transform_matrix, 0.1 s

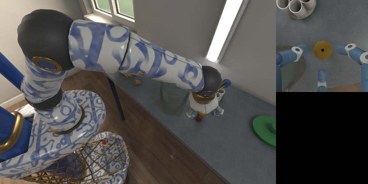R 612 -225 106, 40 13 -91, -38 -88 -29, 60, tips 0 -38 147, 33 19 146, -33 19 147. Base. Camera 293 -421 572, 18 64 -75, 93 -37 -9
matrix: 0.837 -0.379 0.395 0.612 -0.458 -0.879 0.128 -0.225 0.299 -0.288 -0.910 0.106; gripper: 0.060; thumb: 0.000 -0.038 0.147; index: 0.033 0.019 0.146; middle: -0.033 0.019 0.147
base: 0.000 0.000 0.000

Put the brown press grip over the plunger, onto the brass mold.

matrix: 0.837 -0.379 0.395 0.614 -0.459 -0.879 0.128 -0.224 0.299 -0.288 -0.910 0.102
